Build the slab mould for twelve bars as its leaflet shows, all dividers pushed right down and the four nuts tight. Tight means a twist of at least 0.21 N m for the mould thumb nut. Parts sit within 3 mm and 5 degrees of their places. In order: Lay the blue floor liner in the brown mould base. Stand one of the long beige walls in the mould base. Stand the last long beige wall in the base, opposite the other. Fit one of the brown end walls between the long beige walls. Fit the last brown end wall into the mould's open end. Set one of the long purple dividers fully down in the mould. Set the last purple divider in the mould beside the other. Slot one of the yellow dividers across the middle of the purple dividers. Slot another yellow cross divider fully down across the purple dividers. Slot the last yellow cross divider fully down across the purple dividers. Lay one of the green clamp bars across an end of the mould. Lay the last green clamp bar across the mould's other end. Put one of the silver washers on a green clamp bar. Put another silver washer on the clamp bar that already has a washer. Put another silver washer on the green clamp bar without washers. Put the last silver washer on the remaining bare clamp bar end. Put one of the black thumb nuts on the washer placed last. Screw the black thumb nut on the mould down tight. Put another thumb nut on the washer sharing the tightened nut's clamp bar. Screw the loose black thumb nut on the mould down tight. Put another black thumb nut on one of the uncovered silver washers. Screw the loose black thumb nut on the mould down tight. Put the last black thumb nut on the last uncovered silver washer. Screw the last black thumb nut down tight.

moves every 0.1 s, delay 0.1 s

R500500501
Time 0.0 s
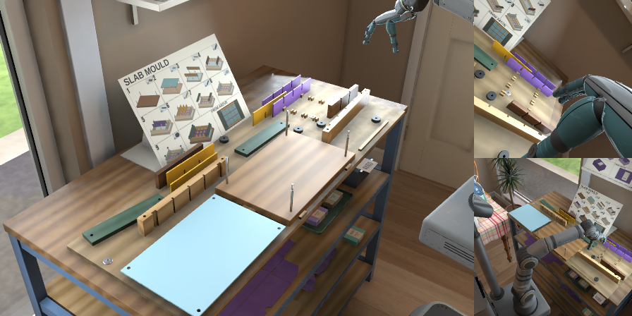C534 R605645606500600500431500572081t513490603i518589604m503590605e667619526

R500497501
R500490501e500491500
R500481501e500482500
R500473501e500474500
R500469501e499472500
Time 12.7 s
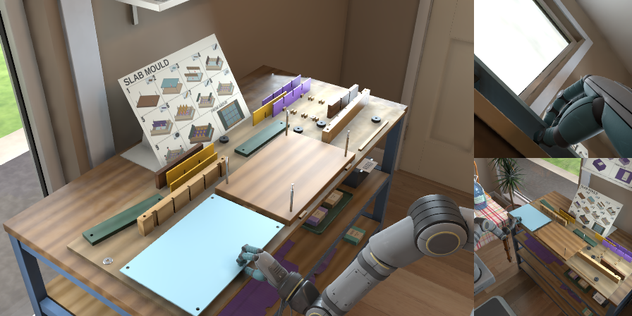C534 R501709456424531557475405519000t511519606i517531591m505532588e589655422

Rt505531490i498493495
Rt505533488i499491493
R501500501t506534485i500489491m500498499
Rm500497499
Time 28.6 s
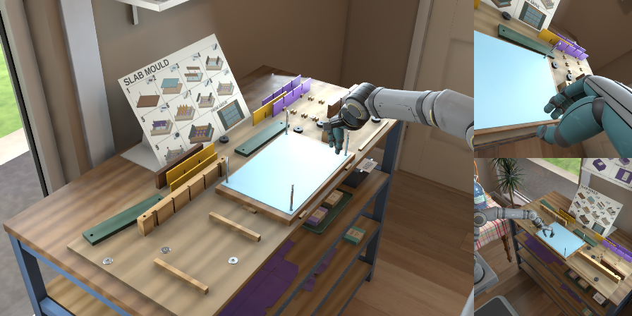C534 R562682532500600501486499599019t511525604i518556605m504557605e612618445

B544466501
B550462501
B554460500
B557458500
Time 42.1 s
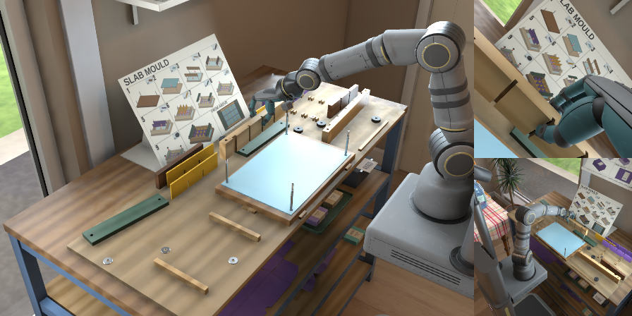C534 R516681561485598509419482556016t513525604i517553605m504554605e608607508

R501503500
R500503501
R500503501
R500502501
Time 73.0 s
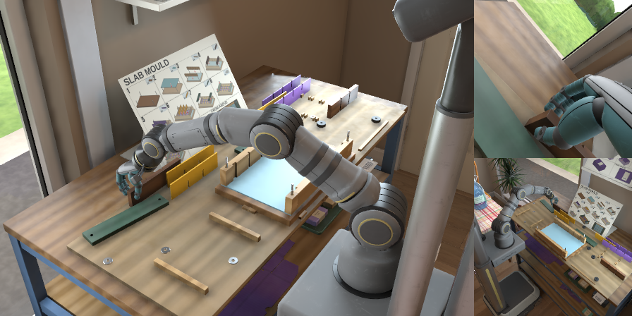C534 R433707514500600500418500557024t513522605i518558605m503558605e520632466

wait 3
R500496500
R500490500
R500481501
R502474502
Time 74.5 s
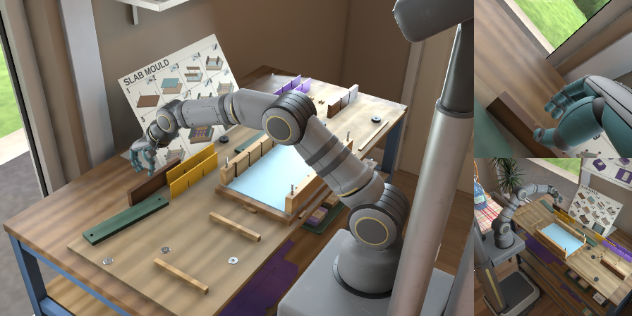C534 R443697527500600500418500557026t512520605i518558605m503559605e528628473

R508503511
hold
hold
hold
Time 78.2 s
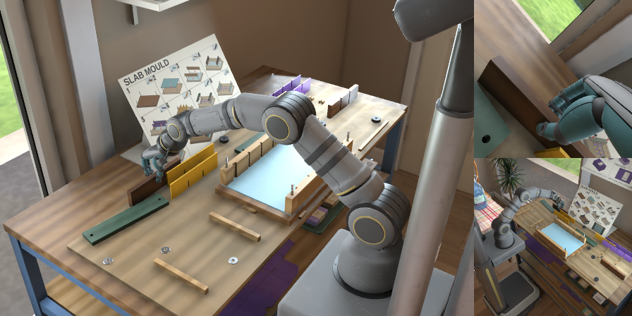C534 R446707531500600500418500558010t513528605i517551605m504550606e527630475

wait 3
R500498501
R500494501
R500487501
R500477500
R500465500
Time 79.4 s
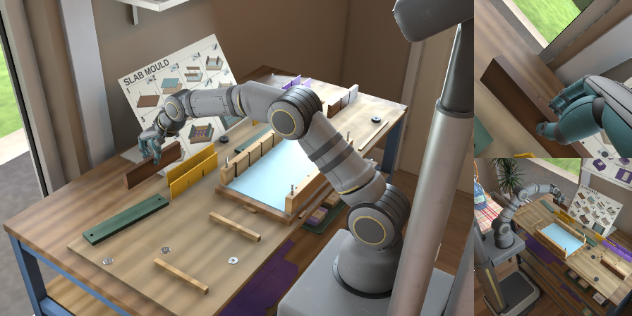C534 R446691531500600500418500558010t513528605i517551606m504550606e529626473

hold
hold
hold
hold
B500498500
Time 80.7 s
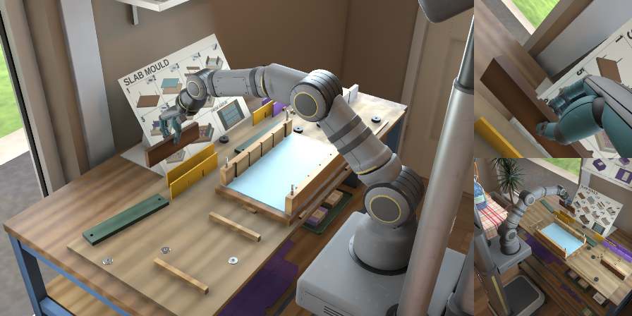C534 R461687552500600501419500558010t513528605i517551606m504550606e546625494

B500432499
B500428499
B500426499
B499426499
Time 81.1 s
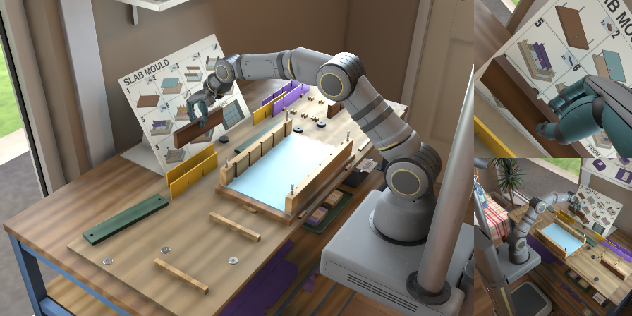C534 R476687573500600500419500558010t513528605i517551606m504550606e558625511

B499426499
B499427499
B500429499
B500432499
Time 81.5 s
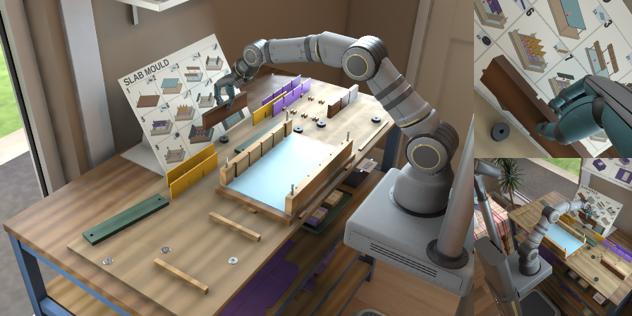C534 R497687600500600500419500558010t513528605i517551606m504550606e581625541

B500437499
B499443499
B499451499
B500458499
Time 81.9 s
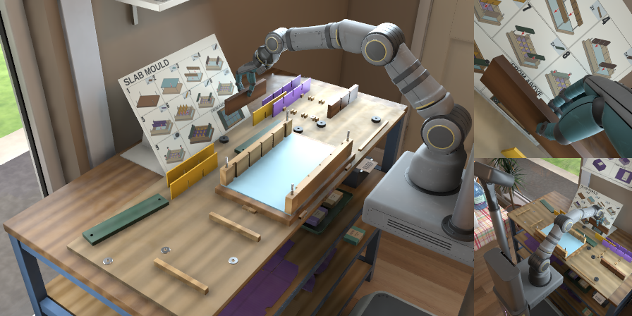C534 R511687620500600500419500559010t513528605i517551606m504550606e595625560

B500466500
B500474500
B500484500
hold
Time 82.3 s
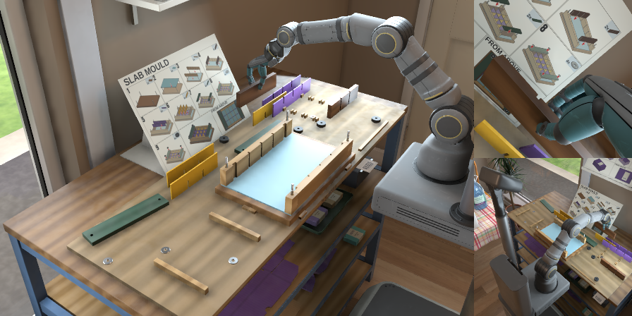C534 R518687629500600500419500559010t513528605i517551606m504550606e601625568

hold
hold
hold
hold
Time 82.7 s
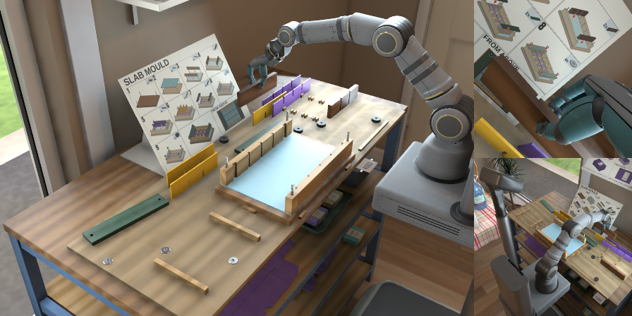C534 R518687629500600500419500559010t513528605i517551606m504550606e602625569

R501496499500499500500
R503492496500497500500
R508487489500491500500
R514484481500485500500
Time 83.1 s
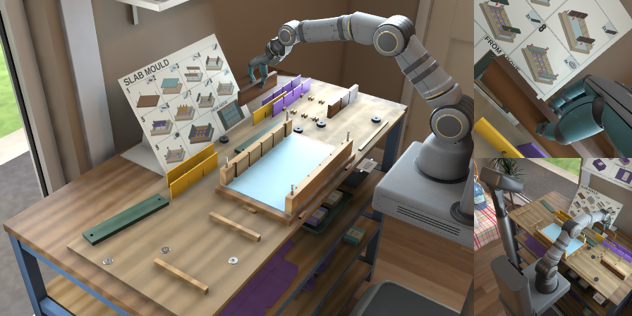C534 R518685628500600501417500556010t513528605i517551606m504550606e603623569

R522484470500476500500
R528484461499469500500
R532486454499463500500
R533487451499461500500
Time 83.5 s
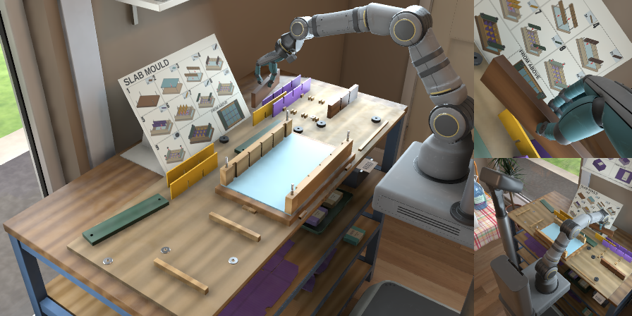C534 R527680616500600501404500527010t513528605i517551606m503550606e615615568

R534488450500460500500
R534488450499459500500
R534488450499459500500
R534488450499459500500
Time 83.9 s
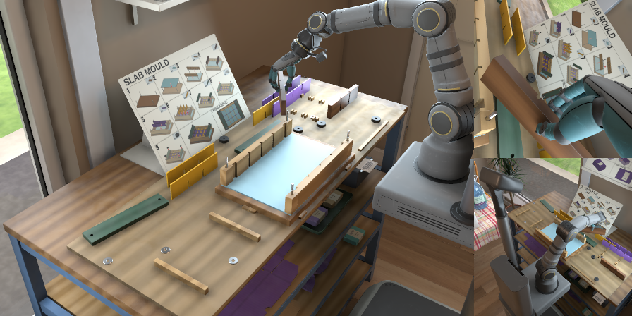C534 R536677601500600501401500487010t513528605i517551606m503550606e623611565

R534488450499460500500
R534489450499460499500
R533492453499461499500
R530496457499464499500
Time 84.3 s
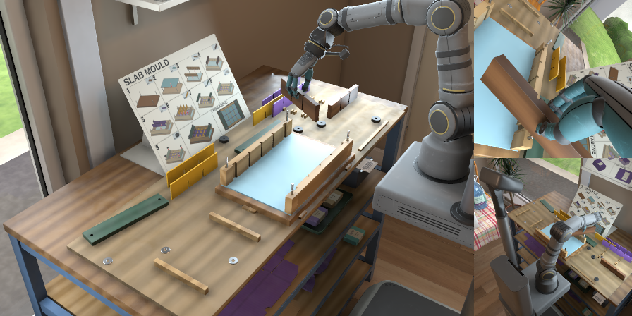C534 R549673582499600501420500440010t513528605i517551606m503550606e631607557

R525506465499471499500
R518516474499478499500
R511526484499487499500
R506530492
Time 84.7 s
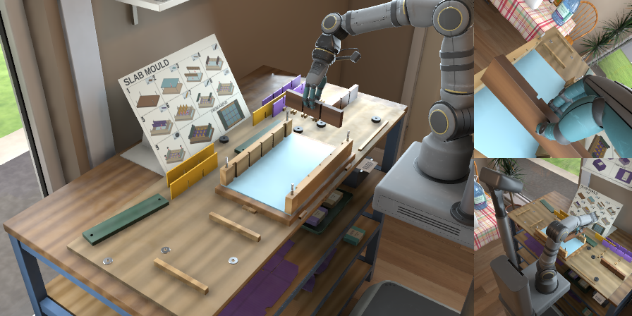C534 R556677572500600501440500420010t513528605i517551606m503550606e631606555

R502527498
R501519500
R500510501
hold
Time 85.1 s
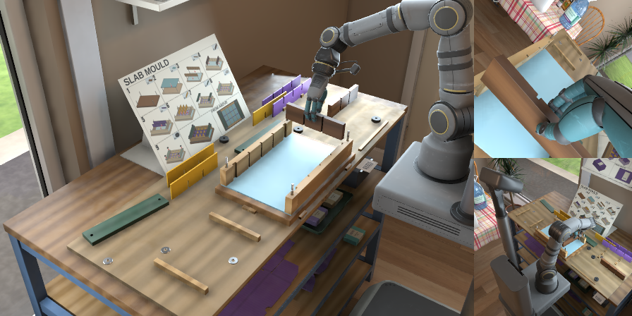C534 R556685571500600500442500419010t513528605i517551606m503550606e630607557

hold
hold
R498502500500496502500
R497504500500492503500
R497506500500492503500
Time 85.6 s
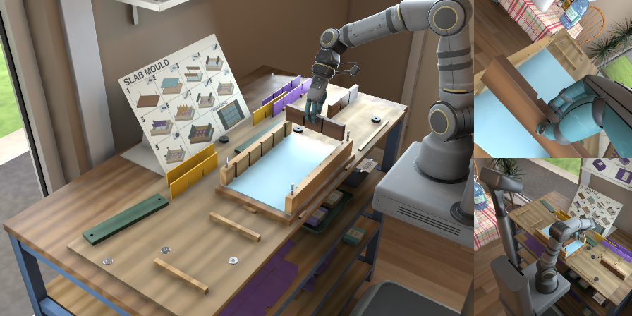C534 R556685571499600500443500418010t513528605i517551606m503550606e630607558

R498505501
R500505500
R500505500
R500505500
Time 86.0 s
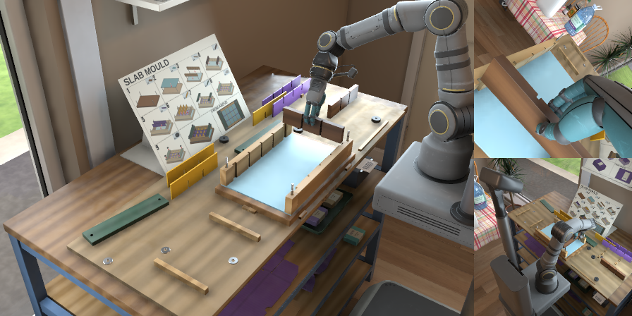C534 R555687571497600500448499414010t513528605i517551606m503550606e629608560

R500504501
R501502501
R502502500
hold
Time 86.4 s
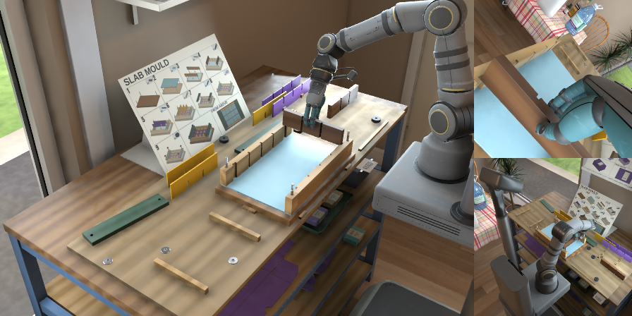C534 R555689571497600500448499414010t513528605i517551606m503550606e628608560

R501503500499500499500
R500503501499500498500
R499504501
R499502501499500498500
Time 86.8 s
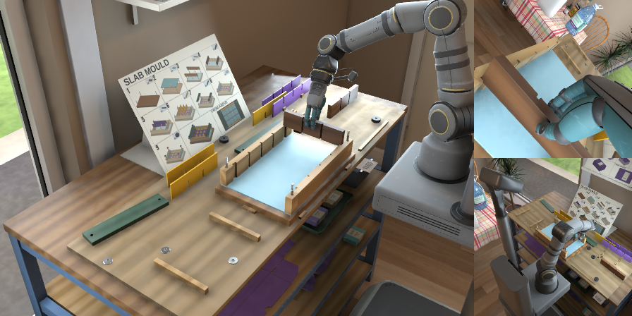C534 R556690571498600500448499414010t513528605i517551606m503550606e628608561

hold
hold
hold
R500503501
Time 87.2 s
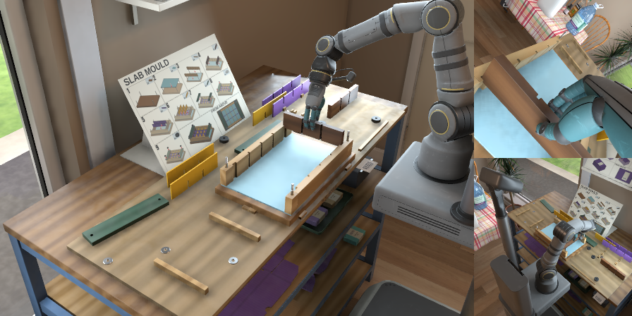C534 R556690571500600499448499415010t513528605i517551606m503550606e627609562

R500508501
R500514501
R500518501
R500519501
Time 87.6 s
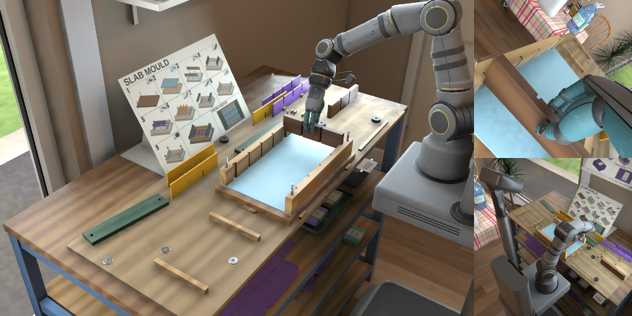C534 R556694571500600499448499415010t513528605i517551606m503550606e627609563

R501518501
R501515501
R500512501
R500508501
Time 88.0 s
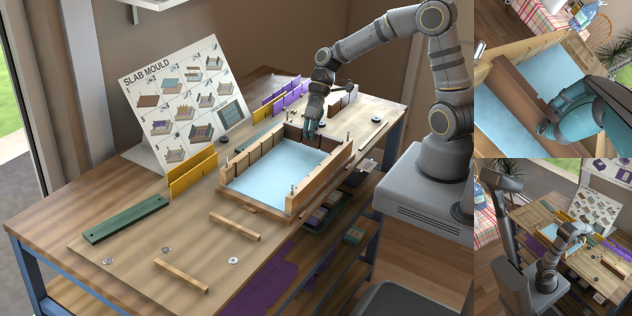C534 R556700571500600499448499415010t513528605i517551606m503550606e625611566

R500505501
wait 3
Rt500504499i500498499m500498499
Rt500499500i500499500m500499500
Ri500501500m500501500
Rt500498500i500502500m500502500
Rt500498500i500503500m500503500
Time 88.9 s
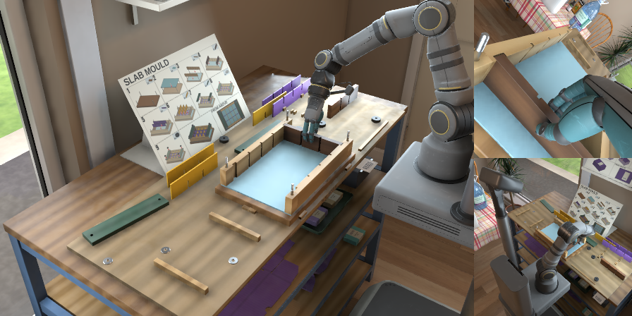C534 R556701572500600499448499415013t513526605i517553606m503552606e625611567

Rt500497500i500503500m500503500
R500500500t500493500i500506500m500507500
Rt500494500
Rt500496500i500503500
hold
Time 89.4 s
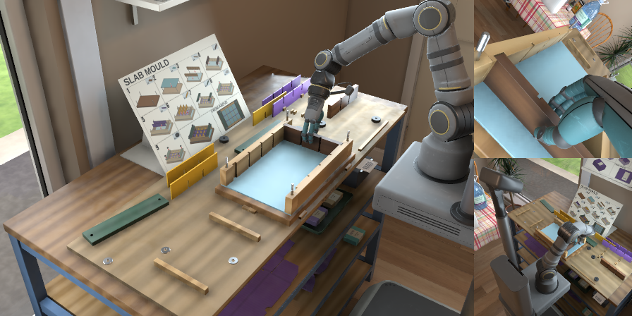C534 R556701571500600499448499415025t513520605i517559606m503558606e625611567

hold
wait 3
R500497501
R500492501
R500483501
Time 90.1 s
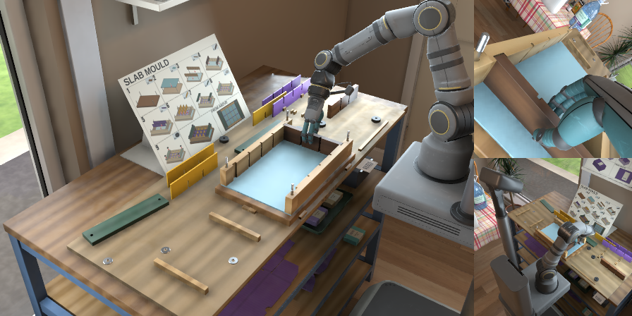C534 R556701571500600499448499414026t513520605i517559606m503559606e625611567

R500473500
R502466504499502500500
R505464510499506500500
R510470522500513500500
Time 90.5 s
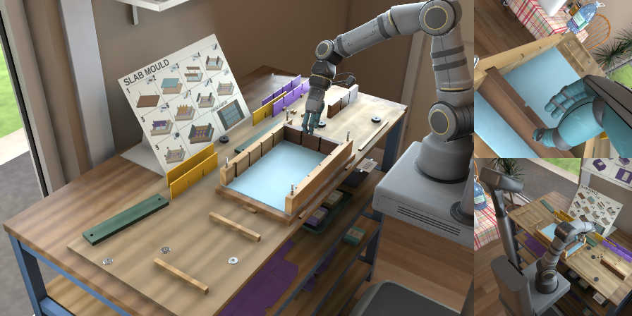C534 R556691572500600499446499416026t513520605i517559606m503559606e628609562

R516481534500521500500
R522494545500529500500
R526504554500535500500
R529509559500538500500
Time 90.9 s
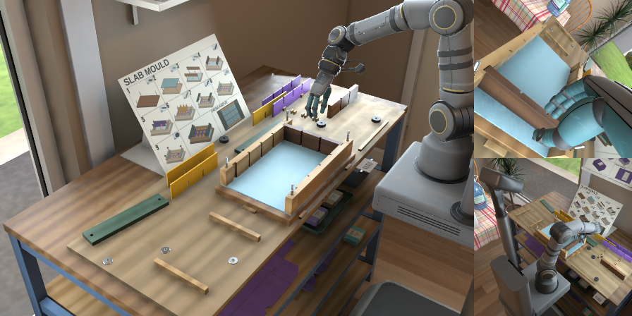C534 R562687585499600499424498435026t513520605i517559606m503559606e632606558

R530512562500540499500
R530513562500540499500
R530513562501540499500
R530513562501540499500
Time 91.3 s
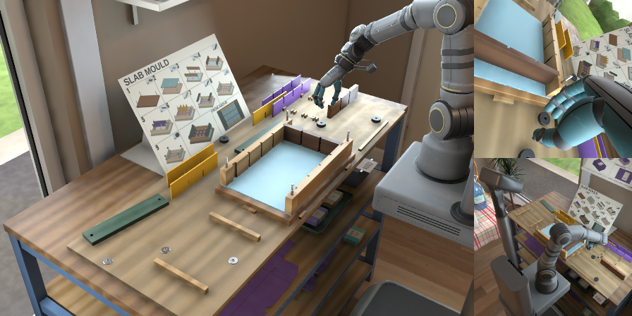C534 R571690603499600499405499470026t513520605i517559606m503559606e635606559

R530512562501540499500
R529513562501540500500
R529513562501540500500
R528512559501538499500
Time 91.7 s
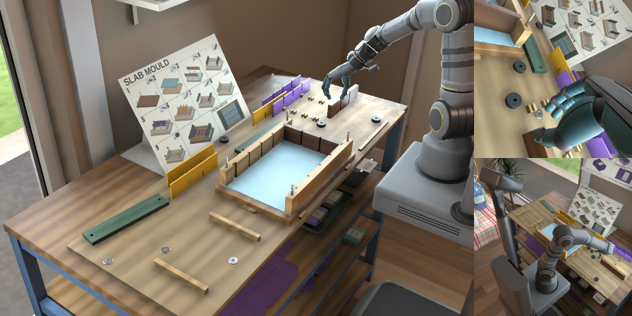C534 R582695627499600500402499522026t513520605i517559606m503559606e636608564

R525511554501535499500
R520509544501529499500
R514506532501521500500
R509504520501513500500
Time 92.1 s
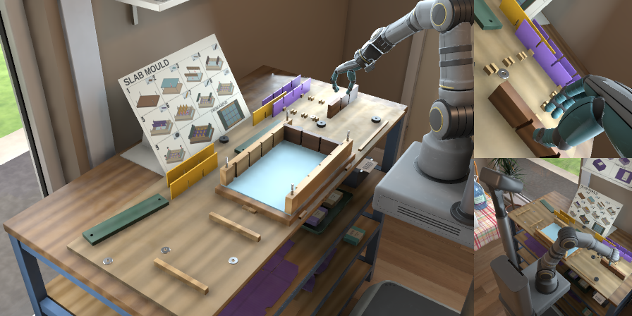C534 R590698642500600500416500555026t513520605i517559606m503559606e636610569

hold
R501501504
hold
hold
hold
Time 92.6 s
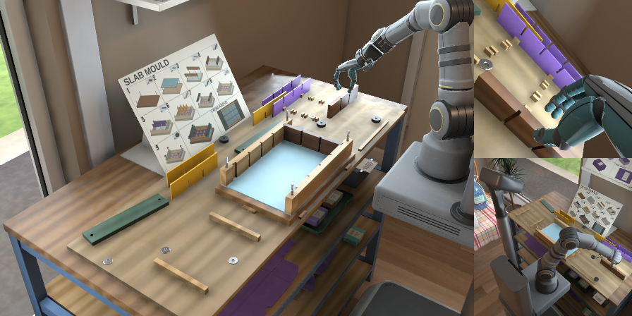C534 R591699645500600500420500559026t513520605i517559606m503559606e636610570

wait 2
R500502500
R500505499
R500512499
R500518499
R500520499499500500500
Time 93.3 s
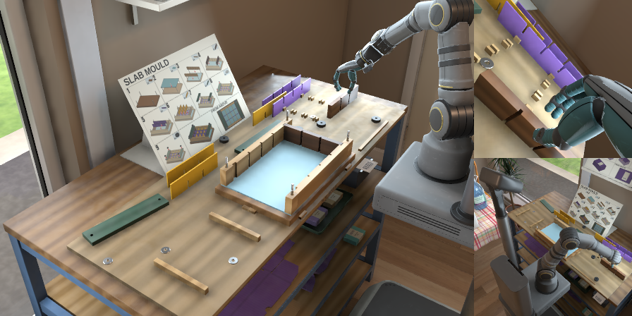C534 R591701645500600501419500559026t513520605i517559606m503559606e636611571

R501518500
R501511500
R500506500
hold
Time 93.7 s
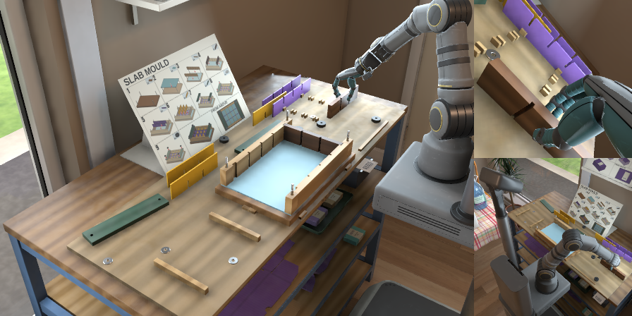C534 R592707644500600500419500559026t513520605i517559606m503559606e636612574

hold
hold
Rt500507500i500493500m500493500
hold
Rt500507499i500493499m500493499
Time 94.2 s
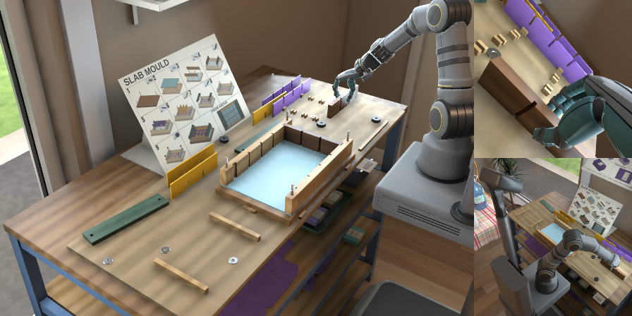C534 R592707644500600500419500559018t513524605i517554606m503555606e636612574

Rt500506499i500493499m500493499
Rt500505500i500494500m500494500
Rt500499500i501500500m500497500
Rt500504499i500498499m500500499
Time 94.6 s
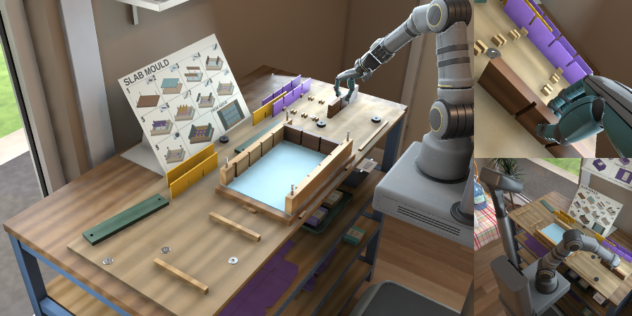C534 R592707644500600500419500559011t513526605i518550606m503550606e636612574

Rt500508497i500497498m500499498
hold
Rt500508498i500495499m500497499
Rm500496499
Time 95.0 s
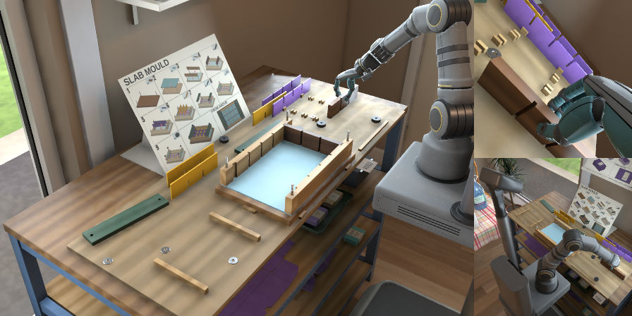C534 R592707644500600500419500559010t513528604i518551605m503551605e636612574

hold
Rt501507498
hold
hold
Ri500496499
hold
Rt500508498
hold
Rt499508498
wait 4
R500498500
R500495500
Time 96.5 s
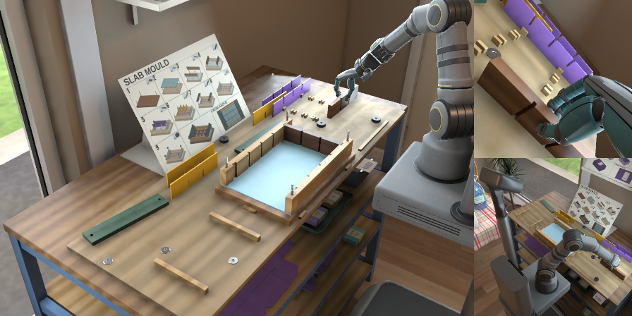C534 R592707644500600500419500559010t513527605i518550606m503550606e636612574

R500491500
R500486501
R499478500
R498469499
